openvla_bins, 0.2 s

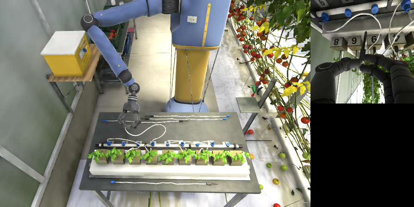R -174 159 1232, -14 98 -11, 97 11 -20, 1, tips 0 -15 159, 15 13 160, -15 4 160. Base. Camera 2056, -4 -64 -77

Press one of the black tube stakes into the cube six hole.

104 145 105 114 115 132 0 128 128 128 128 128 128 128 128 128 128 128 128
